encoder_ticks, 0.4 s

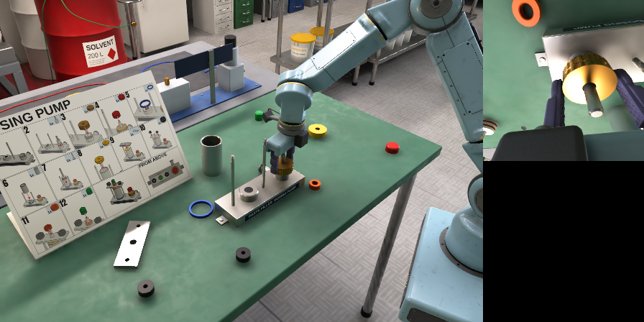R joints 31 37 44 109 -49 56 -151, 539 8 71, 0 0 -100, 22 97 1, 54. Torso joints 516. Base. Camera 241 816 693, 38 -71 -59, -88 -48 0
2396,2469,2551,3284,1492,2687,334,54,516,0,0,2048

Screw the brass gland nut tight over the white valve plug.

2323,2424,2456,3315,1586,2638,750,45,516,0,0,2048
